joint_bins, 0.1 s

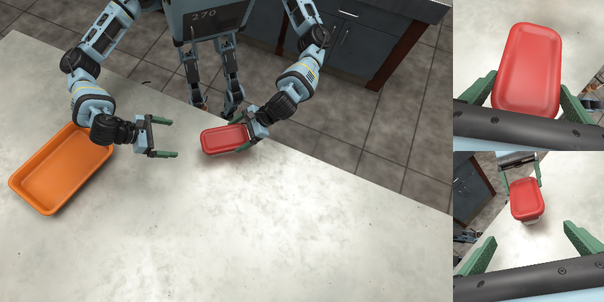R joints 77 57 -43 81 -60 80 112, 548 -302 151, 10 82 -57, 99 -12 -1, 110. L joints 94 10 -73 64 102 -63 -53, 571 -87 77, -8 -71 -70, -99 11 0, 97. Torso joints 436. Camera 1036 -293 1018, -40 15 -90, 33 95 1

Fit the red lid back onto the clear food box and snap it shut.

128 128 128 128 128 128 128 254 127 128 128 127 128 128 127 202 128
